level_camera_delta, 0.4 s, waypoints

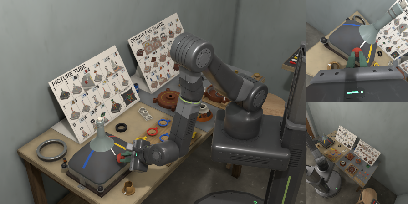R -110 1074 1144, -65 57 51, 12 -58 80, 12. Base. Camera 1198, 0 58 81, 100 0 0

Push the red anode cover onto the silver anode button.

R488517515501499500488 B500499500
